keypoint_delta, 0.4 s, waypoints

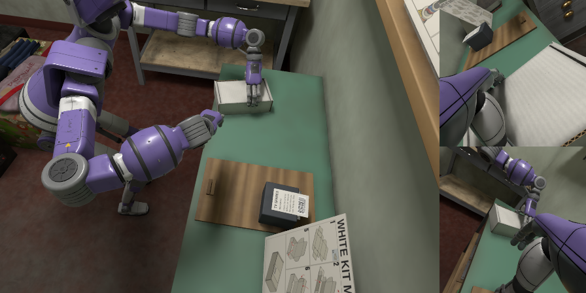R -2 723 567, 6 98 16, 33 -18 93, 72, tips 15 3 124, 21 90 126, 4 90 125, -13 92 122. L 166 858 903, 0 100 1, -6 -1 100, 96, tips 16 36 107, 21 -124 111, 4 -125 112, -13 -121 113. Base. Camera 1674, 4 81 58, 100 -5 0

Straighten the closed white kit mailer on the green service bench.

R500499500498502496501500504t500500500i500500500m500498500r500500500 L503502496524501497480499499t498496503i501503502m500500500r500501501 B500500500
